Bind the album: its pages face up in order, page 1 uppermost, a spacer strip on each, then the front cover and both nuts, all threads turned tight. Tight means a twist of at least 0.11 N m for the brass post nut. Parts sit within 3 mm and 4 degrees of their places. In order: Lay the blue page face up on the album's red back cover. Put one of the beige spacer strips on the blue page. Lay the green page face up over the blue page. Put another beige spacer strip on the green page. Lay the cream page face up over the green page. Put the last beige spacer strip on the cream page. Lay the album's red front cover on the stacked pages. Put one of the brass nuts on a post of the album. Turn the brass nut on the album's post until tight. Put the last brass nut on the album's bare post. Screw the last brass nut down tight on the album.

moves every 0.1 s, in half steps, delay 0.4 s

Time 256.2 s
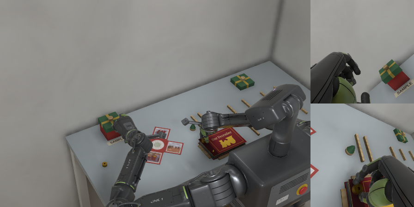C540 R557851607500600500512500599000t504537624i528556625m506545570r490541563l478540556e628814599 L469815580465582546531556423024t516480607i516426608m506457574r490460566l478460559e476797464

Rt512509497i494491496
Ri494490496
Rt510512496
Rt508513496
Rt503499500i498502500
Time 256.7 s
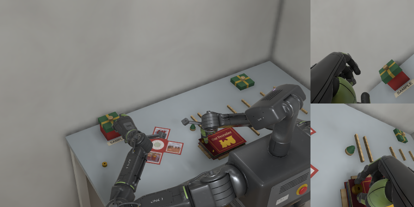C540 R557851607500600500512500599005t508532624i522559626m506545570r490541563l478540556e628814599 L469815580465582546531556423024t516480607i516426608m506457574r490460566l478460559e476797464

Rt503496500i499505500
Rt502495500i499505500
Rt497497500i503503500
Rt490500500i509500500
Rt486505500i513496500
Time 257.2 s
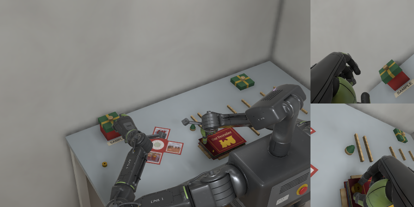C540 R557851607500600500512500599008t515530624i516561626m506545570r490541563l478540556e628814599 L469815580465582546531556423024t516480607i516426608m506457574r490460566l478460559e476797464

Rt487507500i512493500
Rt494508499i505492499
Rt504510499i498490498
Rt510512499i494488497
Rt511507499i494490497
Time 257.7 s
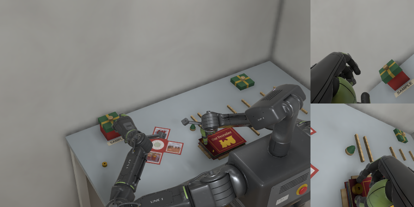C540 R557851607500600500512500599011t504529625i527563626m506545570r490541563l478540556e628814599 L469815580465582546531556423024t516480607i516426608m506457574r490460566l478460559e476797464

hold
Rt510506499i494492497
Rt510507498i494492496
Rt511508497i494491496
Rt511510497i495491496
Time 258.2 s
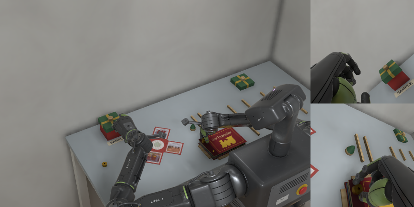C540 R557851607500600500512500599000t504537624i528556626m506545570r490541563l478540556e628814599 L469815580465582546531556423024t516480607i516426608m506457574r490460566l478460559e476797464

Rt510511496i495490496
Rt509512496i495489496
Rt508513496
Rt503500500i497501500
Rt502497500i499504500
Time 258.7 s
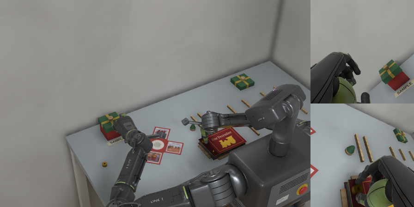C540 R557851607500600500512500599006t510532625i521560626m506545570r490541563l478540556e628814599 L469815580465582546531556423024t516480607i516426608m506457574r490460566l478460559e476797464

Rt501495500i499505500
Rt499497500i501504500
Rt493499500i507502500
Rt487503500i512497500
Rt486507500i513494500
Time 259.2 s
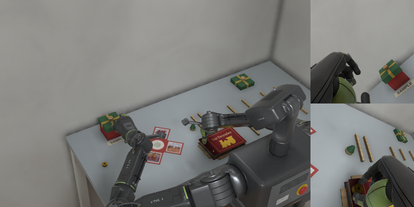C540 R557851607500600500512500599011t516528625i515563626m506545570r490541563l478540556e628814599 L469815580465582546531556423024t516480607i516426608m506457574r490460566l478460559e476797464

Rt491508499i508493499
Rt500509499i500491499
Rt508511498i495489497
Rt510512498i493488496
Rt510506499i495492497
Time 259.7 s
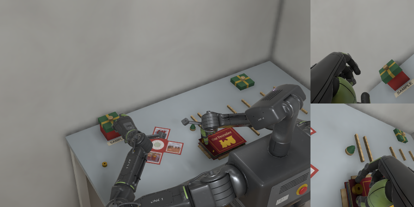C540 R557851607500600500512500599008t501530625i529561626m506545570r490541563l478540556e628814599 L469815580465582546531556423024t516480607i516426608m506457574r490460566l478460559e476797464

hold
Rt510506499i495492497
R502500499t511507498i495492496
Rt511508497i494491496
Rt512509497i495491496
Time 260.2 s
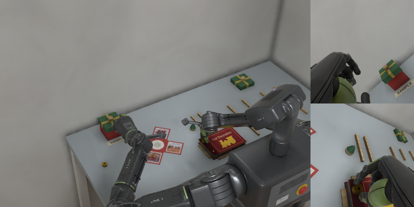C540 R557851607500600500512500599000t504536624i527556625m506545570r490541563l478540556e628814599 L469815580465582546531556423024t516480607i516426608m506457574r490460566l478460559e476797464

Rt511511496i495490496
Rt510512496i496489496
Rt509513496
Rt504499500i498502500
Rt502496500i499505500
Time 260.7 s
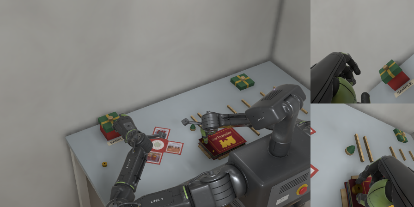C540 R557851607500600500512500599006t509532624i521560626m506545570r490541563l478540556e628814598 L469815580465582546531556423024t516480607i516426608m506457574r490460566l478460559e476797464

Rt501496500i500505500
Rt496497500i504503500
Rt489501500i510500500
Rt485505500i513495500
Rt488507500i511493500
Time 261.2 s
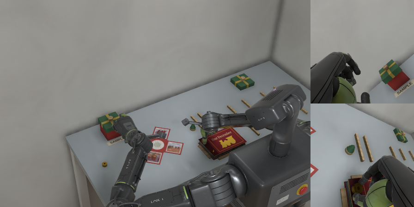C540 R557851607500600500512500599012t516528624i515564625m506545570r490541563l478540556e628815598 L469815580465582546531556423024t516480607i516426608m506457574r490460566l478460559e476797464

Rt497509499i504492499
Rt506511499i497490498
Rt510512499i493488497
Rt510507500
Rt510506499i495491497
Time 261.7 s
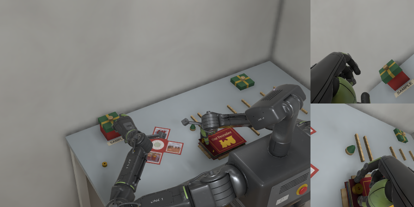C540 R557851607500600500512500599006t500531624i530560626m506545570r490541563l478540556e628815598 L469815580465582546531556423024t516480607i516426608m506457574r490460566l478460559e476797464

Rt511506498i495491496
Ri494491496
Rt511508497i494491495
Rt510510497i494490496
Rt510511496i495490496
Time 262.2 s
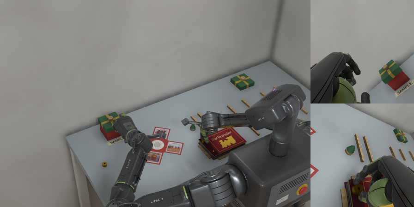C540 R557851607500600500512500599000t504536625i527557626m506545570r490541563l478540556e628814598 L469815580465582546531556423024t516480607i516426608m506457574r490460566l478460559e476797464

Rt509512496i495489496
Rt508513496
Rt503499500i498501500
Rt501497499i499504500
Rt501495500i500505500
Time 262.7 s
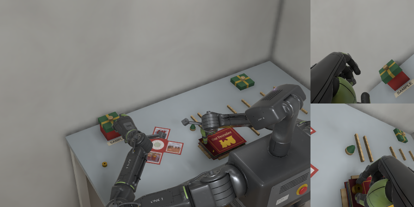C540 R557851607500600500512500599007t512531624i519561626m506545570r490541563l478540556e628815598 L469815580465582546531556423024t516480607i516426608m506457574r490460566l478460559e476797464

Rt497497500i502504500
Rt491499500i508501500
Rt486504500i512496500
Rt487507500i513493500
Rt494508500i507493500
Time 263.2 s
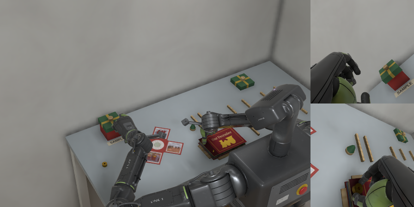C540 R557851607500600500512500599013t516527624i515565626m506545570r490541563l478540556e628815598 L469815580465582546531556423024t516480607i516426608m506457574r490460566l478460559e476797464

Rt502510499i499491498
Rt508512499i493488497
Rt509511498i493488496
Rt510506499i495492497
Rt510506499
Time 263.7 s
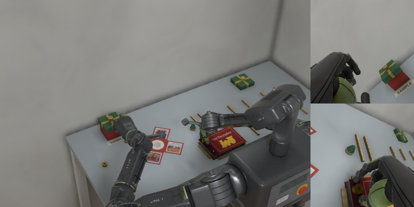C540 R557851607500600500512500599005t501532624i531560626m506545570r490541563l478540556e628815598 L469815580465582546531556423024t516480607i516426608m506457574r490460566l478460559e476797464

Rt511506498i495492496
Rt511507498i494492496
Rt511508497i494491496
Rt511510497i495490496
Rt511511496i496489496
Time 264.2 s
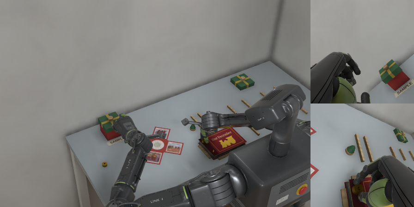C540 R557851607500600500512500599001t505535624i526557626m506545570r490541563l478540556e628815598 L469815580465582546531556423024t516480607i516426608m506457574r490460566l478460559e476797464

Ri497489496
Rt508513496
Rt503499500i498503500
Rt502496500i498506500
Rt500496500i500505500
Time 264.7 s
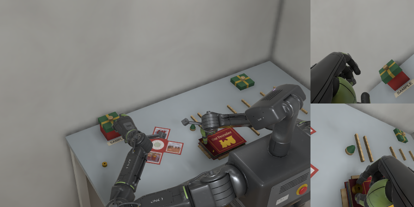C540 R557851607500600500512500599007t511531624i519560626m506545570r490541563l478540556e628815598 L469815580465582546531556423024t516480607i516426608m506457574r490460566l478460559e476797464

Rt494498500i505502500
Rt488502500i511498500
Rt486506500i513494500
Rt490508500i509493500
Rt498509499i502492499
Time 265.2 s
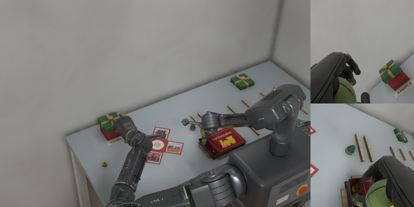C540 R557851607500600500512500599014t516526624i516566626m506545570r490541563l478540556e628815598 L469815580465582546531556423024t516480607i516426608m506457574r490460566l478460559e476797464

Rt506511499i496489498
Rt510512498i493488496
Rt510506499i494491497
Rt511505499
Ri495491497
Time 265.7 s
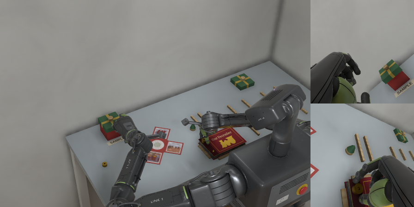C540 R557851607500600500512500599001t501536624i529557625m506545570r490541563l478540556e628815598 L469815580465582546531556423024t516480607i516426608m506457574r490460566l478460559e476797464

Rt511507498i495491496
Rt511508497i494491495
Rt511509497
Rt511510497i495489496
Rt510511496i496489496
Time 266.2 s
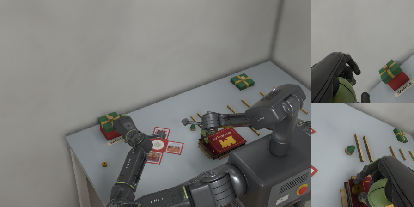C540 R557851607500600500512500599002t506535624i525558626m506545570r490541563l478540556e628814599 L469815580465582546531556423024t516480607i516426608m506457574r490460566l478460559e476797464

Rt510511496
Rt505498500i498501500
Rt503495500i499505500
Rt502495500i499505500
Rt497497500i503503500
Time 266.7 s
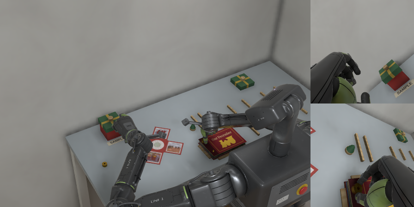C540 R557851607500600500512500599006t512532624i516561625m506545570r490541563l478540556e628815598 L469815580465582546531556423024t516480607i516426608m506457574r490460566l478460559e476797464

Rt490500500i509500500
Rt486504500i513496500
Rt488507500i512493500
Rt495508500i505492500
Rt504510499i498490498
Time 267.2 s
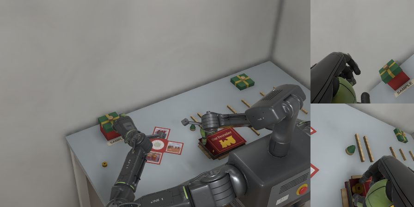C540 R557851607500600500512500599014t515526624i516566625m506545570r490541563l478540556e628815598 L469815580465582546531556423024t516480607i516426608m506457574r490460566l478460559e476797464

Rt509512499i493488497
Rt511507499
Ri495492497
Rt510507499
Rt510508498i495491496
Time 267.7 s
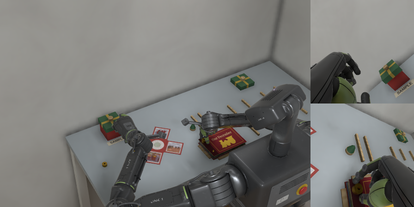C540 R557851607500600500512500599000t503536624i529556625m506545570r490541563l478540556e628815598 L469815580465582546531556423024t516480607i516426608m506457574r490460566l478460559e476797464

Rt510508497i494491496
Rt511509497i494491496
Rt511510496i495490495
Rt510512496i496489496
hold
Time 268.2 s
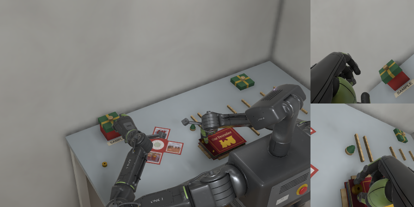C540 R557851607500600500512500599003t507534625i525558626m506545570r490541563l478540556e628815598 L469815580465582546531556423024t516480607i516426608m506457574r490460566l478460559e476797465

Rt503500500i497501500
Rt501497500i498503500
Rt502495500i499505500
Rt499496500i501504500
Rt493499500i507502500
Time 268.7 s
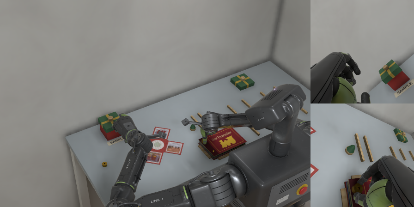C540 R557851607500600500512500599007t515531624i517561626m506545570r490541563l478540556e628815598 L469815580465582546531556423024t516480607i516426608m506457574r490460566l478460559e476797464

Rt487503500i512497500
Rt486507500i513494500
Rt492508499i508493499
Rt500509499i500491498
Rt507511499i494489498
